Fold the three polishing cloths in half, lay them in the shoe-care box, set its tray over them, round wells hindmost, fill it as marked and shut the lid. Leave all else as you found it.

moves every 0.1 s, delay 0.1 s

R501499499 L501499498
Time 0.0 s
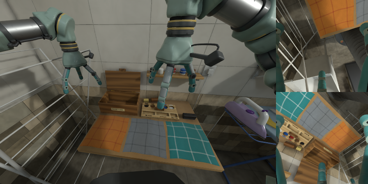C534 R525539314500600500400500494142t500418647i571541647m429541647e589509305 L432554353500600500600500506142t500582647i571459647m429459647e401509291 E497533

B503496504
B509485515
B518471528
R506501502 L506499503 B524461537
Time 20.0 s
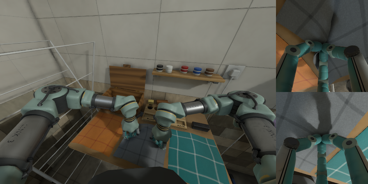C534 R530629318500600500596500472004t500488645i508505645m492505645e599557315 L490629330500600500596500472000t500507643i509497643m493500642e423552317 E497533

R500493499501505500500i506504501m494504501 L500493499
R500494499501509499500t500496500i505503501m495503501 L499493499
R500494499500513499500t500496500i505503501m495503501 L499494499
R500495499500515500500t500495500i505503500m495503500 L499495499
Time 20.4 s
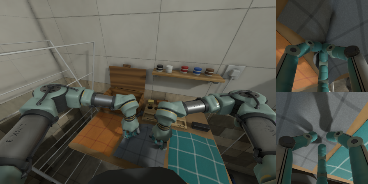C534 R530627318500600500593500463024t500479647i517510647m483510647e599556315 L490627330500600500596500472000t500507643i509497643m493500642e423551317 E497533

R500495499500516500500 L500495499
R500496499500516500500t500495500i505503500m495503500 L500495499
R500496499500516500500i504502500 L500495499
R500497499500516500500t500495500i505503500m495503500 L499496499
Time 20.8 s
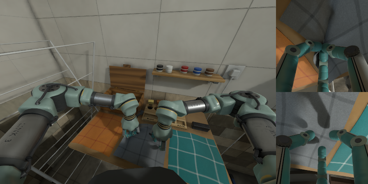C534 R531626318500600500584500446036t500474647i522513647m478513647e600557315 L490626330500600500596500472000t500507643i509497643m493500642e423550317 E497533

R500497499500515500500 L499496499
R499497498500514500500t500495500i504502500m496502500
R499498498500512500500i504502500m496502500
R499498498500510500500t500497500 L500498499
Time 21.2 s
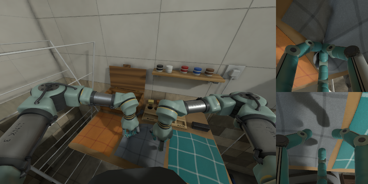C534 R531625318500600500573500432046t500469647i527515647m473516647e600559315 L490625330500600500596500472000t500507643i509497643m493500642e423549317 E497533

R500499499500507500500
hold
hold
hold
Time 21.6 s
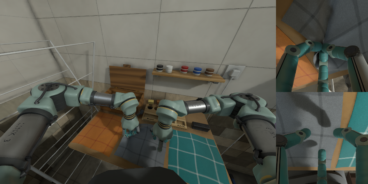C534 R531625318500600500569500428050t500467647i529516647m471516647e600559315 L490625330500600500596500472000t500507643i509497643m493500642e423549317 E497533

hold
R499498499501501500500t500497500i502501500m498501500 L499501498t500483489i474513481m524510482
L498502498500499500500t500490494i482508489m516506490
Ri502501500 L498502498500497500500t500504501i498499499m500497500
Rm499501500 L498501499500495500500t500511503i506494503m492492504
L499500499500493500500t500516503i512491503m487488504
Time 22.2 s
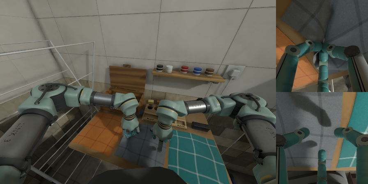C534 R531625318500600501568500427054t500464647i530517647m470517647e600559315 L490626330500600500597500474003t500509644i509496644m492498643e423550317 E497533

L499499500500491500500t500510503i509494503m490491504
L499499499500490500500t500508501i509495501m491494501
Rt500499500i501501500m499500500 L499498499500490500500i504498500m496498500
L499498499500491500500t500505500i505497500m496498500
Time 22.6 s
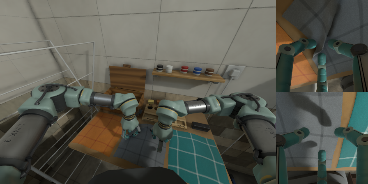C534 R531625318500600501568501427055t500464647i531518647m469518647e600559315 L490626330500600500599500484031t500523647i520488646m480488647e423551317 E497533

L499498499500491500500m497499500
L499499499500490500500t500504500i504498500m496498500
Rt500499500m499501500 L499499499500490500500t500503500i503498500m496498500
L499498499501490500500t500504500i503498500m496498500
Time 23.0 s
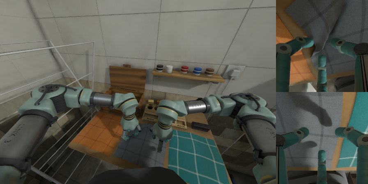C534 R531625318500600501569501427057t500463647i532518647m469518647e600559315 L490626330500600500600500496040t500528647i524486646m476486647e422552317 E497533

L499498499501491500500t500504500i503498500m497498500
L499498499500491500500t500504500i503498500m497498500
Ri501500500 L499498499500491500500t500503500i503498500m497498500
L499497499500490500500t500503500i503498500m497498500
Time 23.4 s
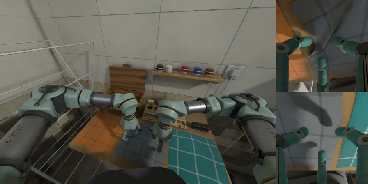C534 R531625318500600501569500427058t500463647i532518647m468519647e600559315 L490626330500600500600500506048t500532647i527484646m472484647e422552317 E497533

L500497499500490500500t500503500i503498500m497498500
L500497499500491499500t500503500i503498500m497498500
L500497499500492499500t500503500i503499500
L499498499500494500500i502499500m498499500
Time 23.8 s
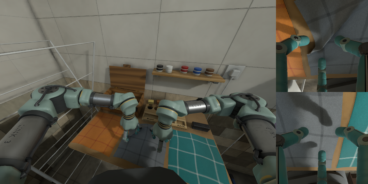C534 R531625318500600501569500427058t500463647i532518647m468519647e600559315 L490625330500600500598500518057t500536647i531482647m468482647e422552316 E497533

L499498499500496500500
hold
hold
hold
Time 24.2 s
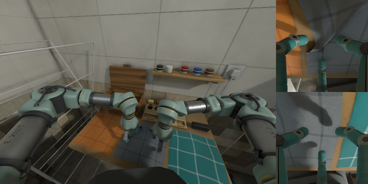C534 R531625318500600501569500427058t500463647i532518647m468519647e600559315 L490625330500600500597500523060t500538647i533481647m467481647e422553316 E497533

R502498498500502499500t500499500i501501500m499501500 L498498499501498500500t500501500
R504498498500504499500t500497500i502502500m498501500 L497497499501496501500t500502500i502499500m498499500
R508498498500506498500m498501500 L494495500501493502500
R510498497500508498500t500497500i503502500m497502500 L493494501501491502500t500503500i503498500m497498500
R512498496500511497500 L491494501502489502500
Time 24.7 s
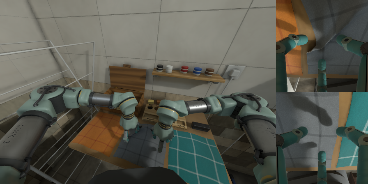C534 R532625317501600500566500425062t500460647i534520647m466520647e601559314 L489624330499600501596500527063t500540647i534480647m466480647e421552316 E497533

R513498495500513496500t500497500i503501500m497502500 L491494501502487502500t500503500i503498500m497498500
R512498496500514496500i503501500m497501500 L491495501503486503500
R511498496500514496500t500497500i503502500m497502500 L491496501503486503500t500502500i502499500m498499500
R509499496500514496500t500496500i503502500m497502500 L492498500502486503500t500502500
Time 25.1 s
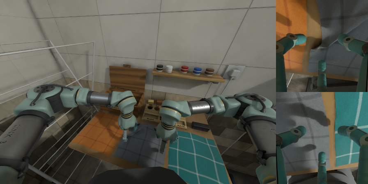C534 R537625316505600500552497415069t500457647i537521647m463521647e603559313 L485622331496600503590502543070t500543647i537478647m463478647e420550316 E497533

R508499495500514496500i503502500m497502500 L493499499502486503500i501499500m499499500
R507500494500514496500t500496500i504502500m496502500 L494501498502486504500
R506500493500514496500t500497500 L495503498502486504500t500501500i501499500m499499500
R505501493499514496500t500496500i504502500m496502500 L495505497501486504500m499500500
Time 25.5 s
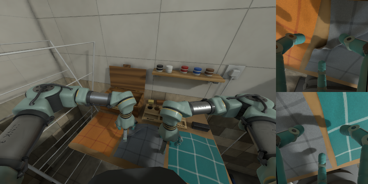C534 R540625315510600498537495407078t500453647i541524647m459524647e604559312 L483623331491599505582505558072t500544647i538478647m462478647e421550316 E497533

R503502494499513496500 L496506498501487503500i501500500
R501502496500509497500 L498507498501491502500
R500503498 L499508499501495501500
R499503499 L499508499
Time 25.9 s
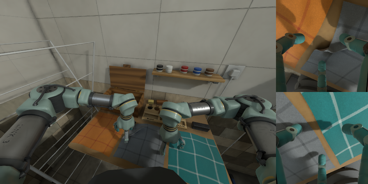C534 R542626313513599496523493403084t500450647i544525647m456525647e603560313 L482625331487599504573507568073t500545647i539478646m462478647e422552316 E497533

R499502499 L499506499
hold
hold
hold
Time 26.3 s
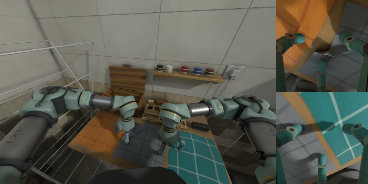C534 R541627313514599496523493403085t500450647i544525647m456525647e603561313 L482627331487599504572507569073t500545647i539478646m462478647e422553317 E497533

hold
L499500499
L499501499
L499502499
L499502499
hold
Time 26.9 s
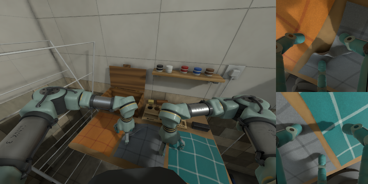C534 R541627313514599496523493403085t500450647i544525647m456525647e603561313 L482628331487599504572507569073t500545647i539478646m462478647e422554317 E497533

L499501499
hold
Lt500502500i502499500m497499500
L499500500t500503500m497498500
L498500501500499501500t500505500i503498500m495497500
L498500502t500506500m494497500
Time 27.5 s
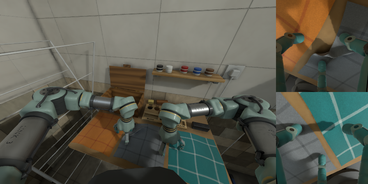C534 R541627313514599496523493403085t500450647i544525647m456525647e603561313 L481628331487599504572507569076t500546646i540477646m460477646e422554317 E497533

L498500502500498500500t500506500i503498500m494496500
L498501502500498500500t500507500i503498500m493496500
Lt500507500i503498500m493495500
L498500501500498500500t500507500i503498500m492495500
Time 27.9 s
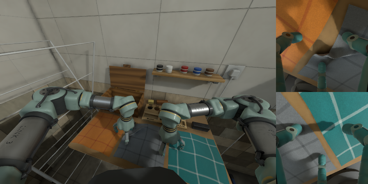C534 R541627313514599496523493403085t500450647i544525647m456525647e603561313 L481628332487599504571507571085t500551646i544475646m457475646e422554317 E497533

L498500501t500508500i504498500m491495501
L498500502t500507500m491495501
L498501502500499501500t500507500i504498500m490495500
L498501501501498501500
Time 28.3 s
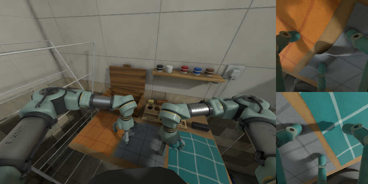C534 R541627313514599496523493403085t500450647i544525647m456525647e603561313 L481628333487599503570507572096t500559646i547473647m452472647e421554316 E497533

L498501500t500502500i503498500m490495499
L497501501501498500500
Lt500501500i503498500m489495499
L498500501500498500500m489495500
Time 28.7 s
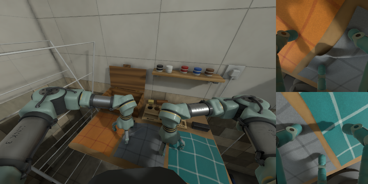C534 R541627313514599496523493403085t500450647i544525647m456525647e603561313 L480628334487599503568507573104t500562646i550471647m448470646e421554316 E497533

L498500501t500502500i503498500m489495499
L498501501t500503500i503498500m490495499
R500499499 L498501501501499501500t500504500i504498500m491496499
L497501501501498501500t500505500
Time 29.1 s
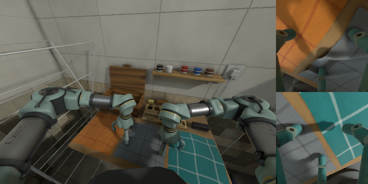C534 R541627313514599496523493403085t500450647i544525647m456525647e603561313 L480628335487599503567507574115t500563646i554469647m438465646e421554316 E497533

L497501502m498499500
L498501501t500503500m500501500
Lm502501501
Lt500496501i496503501m505503502
Lt500490501i488507501m514508503
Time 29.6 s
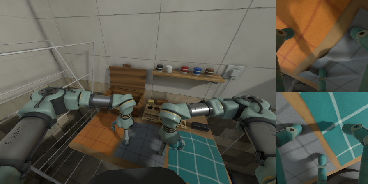C534 R542627313514599496523493403085t500450647i544525647m456525647e603561313 L479628335487599503566506575119t500566647i555468647m437464646e421554317 E497533

Lt500482501i480512500m523513503
L498501500t500478499i476513498m530517501
Lt500485499i486508498m523513500
Li496502499m514509499
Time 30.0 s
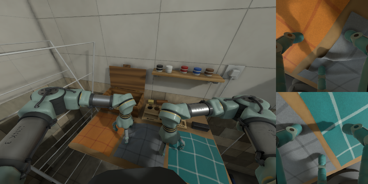C534 R542627313514599496523493403085t500450647i544525647m456525647e603561313 L479628335487599502566507575078t500547647i534481646m452472648e420554317 E497533

Lt500515500i520488500m492496498
Lt500520500i525486500m483491498
Lt500520499i520489500m482490498
Lt500516499m484492498
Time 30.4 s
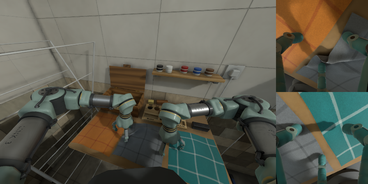C534 R542627313514599496523493403085t500450647i544525647m456525647e603561313 L479628335486599503566507575100t500557647i550471647m450471646e421554316 E497533

Lt500510499i503498500m488494499
Lm490496499
hold
Lt500501500m496498500
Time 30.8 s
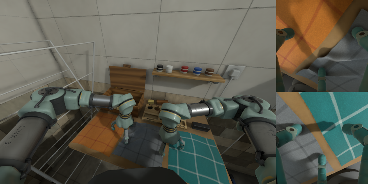C534 R542627313514599496523493403085t500450647i544525647m456525647e603561313 L479628335486599503566507575119t500569646i555468647m440465646e421554316 E497533

Lm497499500
Lt500497500m499500500
L500500498t500493501i494503500m506504501
R499499499 L500498498t500484502i485509501m517510502
L500496498t500475500i473516498m530518500
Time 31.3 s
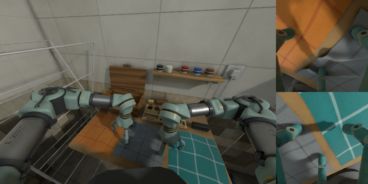C534 R542627313514599496523493403085t500450647i544525647m456525647e603561313 L479628335486599503566507575115t500567646i553470647m441465646e421554316 E497533

R498499500499500500500 L499493499t500472498i470518495m534520497
R497498500 L499493499500501500500t500480497i479512495
R497498500 L500492498t500510500i516490501m487493500
R497498500 L500495495500502500500t500519502i525485504m477487502
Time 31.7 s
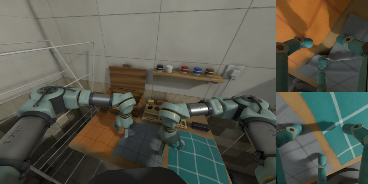C534 R541627313514599495523492403085t500450647i544525647m456525647e602561313 L479627335486599503566507575047t500537645i523487643m474485645e421553316 E497533

R497499501 L501497493500504500500t500503501i509495502m493496501
R497499501 L501499491500505500500t500498500i503498500m498499500
R497499501 L501499490500505500500t500499500i500500499m501500500
R497499500 L501500491t500502500m497498500
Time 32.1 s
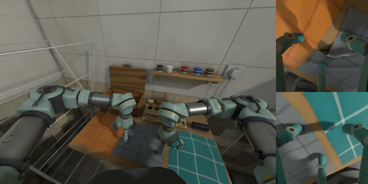C534 R540627314514599495523492403085t500450647i544525647m456525647e601561314 L480626333486599504570507571079t500548647i541476647m459476647e420552316 E497533

L501501493500503500500m498499500
R499500499 L501503496
R500501499 L500504497
R500502499 L500505498
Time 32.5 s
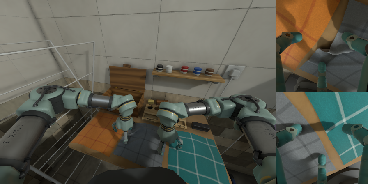C534 R540627314514599495523492403085t500450647i544525647m456525647e601561314 L480627331486599504572507569083t500549647i543475646m457475647e421552316 E497533

L499504498
hold
R499499499 L499500499
L500500499
hold
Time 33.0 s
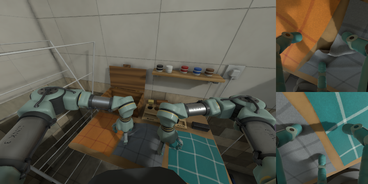C534 R540628314514599495523492403085t500450647i544525647m456525647e601562314 L480628331486599504572507569083t500549647i543475646m458475647e421553316 E497533

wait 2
R500501499 L499501499
L499502499
R500502499
R500502499
L499502499
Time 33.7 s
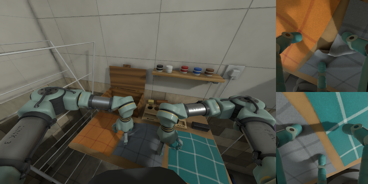C534 R540628314513599495523492403085t500450647i544525647m456525646e601562314 L480628331487599504572507569083t500549647i543475646m457475647e421554316 E497533

R500502499
Rt500499500 L499503499
R500503499t500502500i497499500m503498501 Lt500498500i497502500m503502500
Rt500507499i492495499m509495499 L500503499t500491499i488507499m512507499
R499502499t500514498i483490497m518490497 Lt500482497i478513495m522513495
Rt500523495i473484492m529483492 L501502499t500471493i469518489m534520488
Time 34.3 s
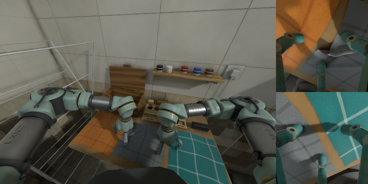C534 R540628315513599495523492403071t500455646i536521646m461523646e601562314 L480629331487599504572506569064t500544646i532481645m466480646e421554317 E497533

R499502499t500523495i475486492m528483492 Lt500473493i474515490m528517489
R499501499t500496502i508505503m492504503 L500500498t500511503i515491505m485491505
R498500499t500486504i519511506m482510506 L500499498t500519506i523487509m477487509
Rt500484503i519511505 L501499498
